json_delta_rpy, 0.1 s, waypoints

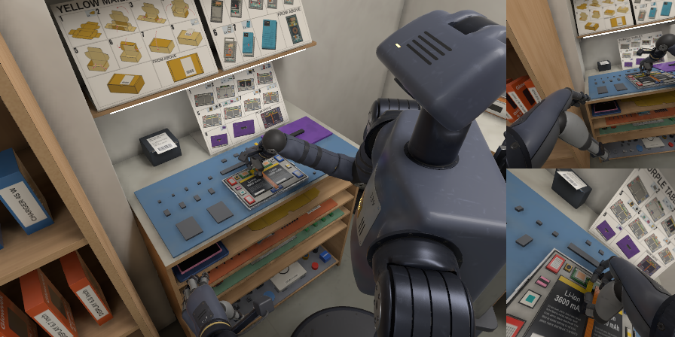R 447 -383 29, 0 0 -100, 72 -70 0, 12, tips 18 28 107, 18 64 108, 7 45 63, -10 43 56, -22 42 51. L 391 145 145, -4 -56 -83, -84 46 -27, 96, tips 15 12 123, 21 -106 124, 4 -106 125, -13 -107 122, -28 -104 102. Camera 219 468 817, 20 -73 -66, -97 -23 -4

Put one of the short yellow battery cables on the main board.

{"right": {"position": {"x": 0.1, "y": -0.3, "z": -2.3}, "rotation": {"roll": 0.0, "pitch": -0.1, "yaw": -0.5}, "grip": 0.00, "thumb": {"thumb_x": -0.8, "thumb_y": 4.1, "thumb_z": -1.8}, "index": {"index_x": 0.0, "index_y": -4.3, "index_z": -1.6}, "middle": {"middle_x": 0.0, "middle_y": -0.5, "middle_z": 0.2}, "ring": {"ring_x": -0.1, "ring_y": 0.3, "ring_z": -0.3}, "little": {"little_x": 0.7, "little_y": -0.9, "little_z": 0.7}}, "left": {"position": {"x": -0.2, "y": 0.7, "z": -0.7}}}
